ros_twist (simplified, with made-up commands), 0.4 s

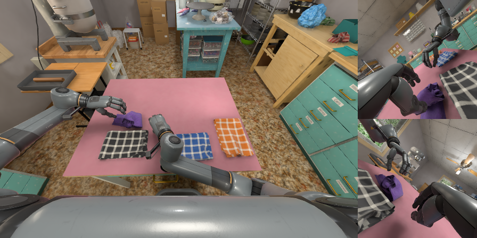R 451 121 183, 48 22 -85, 76 38 53, 6, tips 17 35 123, 25 58 125, 6 58 125, -14 59 121. L 506 311 211, 5 -46 -89, -14 87 -46, 50, tips 16 -14 124, 27 -80 125, 6 -80 125, -16 -80 121. Base. Head 0 54. Camera 123 0 696, 58 0 -81, 0 -100 0

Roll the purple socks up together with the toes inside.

right_twist: {linear: {x: 0.000, y: 0.000, z: 0.000}, angular: {x: 0.00, y: 0.00, z: 0.00}}
right_gripper: {position: 0.007}
right_thumb: {thumb_x: 0.000, thumb_y: 0.000, thumb_z: 0.000}
right_index: {index_x: 0.000, index_y: 0.000, index_z: 0.000}
right_middle: {middle_x: 0.000, middle_y: 0.000, middle_z: 0.000}
right_ring: {ring_x: 0.000, ring_y: 0.000, ring_z: 0.000}
left_twist: {linear: {x: 0.010, y: 0.007, z: -0.005}, angular: {x: 0.03, y: 0.00, z: -0.24}}
left_gripper: {position: 0.044}
left_thumb: {thumb_x: 0.001, thumb_y: -0.008, thumb_z: 0.000}
left_index: {index_x: 0.001, index_y: 0.006, index_z: 0.000}
left_middle: {middle_x: 0.000, middle_y: 0.003, middle_z: 0.000}
left_ring: {ring_x: -0.001, ring_y: 0.003, ring_z: 0.000}
cmd_vel: {linear: {x: 0.000, y: 0.000}, angular: {z: 0.000}}
head: {pan: 0.00, tilt: 0.00}
